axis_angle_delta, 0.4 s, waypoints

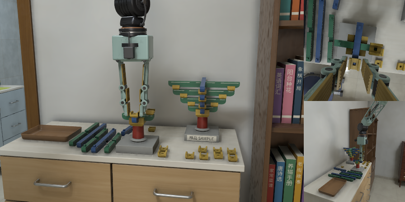R 727 -420 155, 0 0 -100, 0 -100 0, 38. Camera -260 -678 378, 96 19 -19, 20 -98 -1

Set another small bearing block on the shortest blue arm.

position: 0.1 -0.5 3.0; rotation: 0.13 0.54 0.83 0.7
